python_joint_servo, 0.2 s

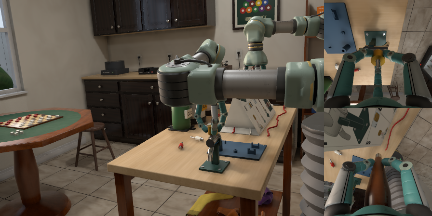R joints 116 41 -107 87 -107 111 -2, 536 -267 213, 0 0 -100, -99 -16 0, 20, tips 0 -17 145, 16 9 145, -15 9 145. L joints 90 29 -80 103 -131 124 167, 481 112 135, 0 0 -100, -72 69 0, 27, tips 0 22 146, 19 -10 146, -18 -10 146. Torso joints 356. Base. Camera -65 847 411, 71 -67 -21, -70 -71 -7
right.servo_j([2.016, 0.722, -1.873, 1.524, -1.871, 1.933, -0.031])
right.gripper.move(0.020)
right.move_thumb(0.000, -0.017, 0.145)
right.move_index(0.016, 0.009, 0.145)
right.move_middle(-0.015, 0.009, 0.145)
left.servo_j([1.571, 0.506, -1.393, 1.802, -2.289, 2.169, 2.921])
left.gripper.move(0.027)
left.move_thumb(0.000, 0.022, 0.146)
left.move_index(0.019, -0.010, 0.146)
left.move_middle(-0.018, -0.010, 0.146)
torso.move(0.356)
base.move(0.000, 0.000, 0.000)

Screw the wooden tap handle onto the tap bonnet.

right.gripper.move(0.005)
right.move_thumb(0.001, -0.010, 0.142)
right.move_index(0.001, 0.001, 0.136)
right.move_middle(-0.005, 0.005, 0.140)
left.servo_j([1.591, 0.509, -1.422, 1.804, -2.256, 2.135, 2.750])
left.gripper.move(0.012)
left.move_thumb(0.000, 0.014, 0.143)
left.move_index(0.007, -0.004, 0.141)
left.move_middle(-0.008, -0.006, 0.142)
